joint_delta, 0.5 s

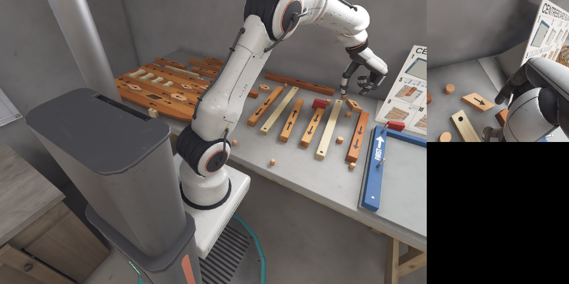R joints 19 28 80 -47 55 43, 715 -304 958, 0 0 -100, 50 -86 0, 30, tips 21 31 176, 22 102 178, 9 62 105, -14 57 94, -30 55 85. Torso joints 421. Base. Camera -258 -247 1409, 60 40 -69, 55 -84 -1

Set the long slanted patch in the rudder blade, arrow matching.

R505519470509500485500t500501500i500500500m500500500r501500499l501500499 B500500500
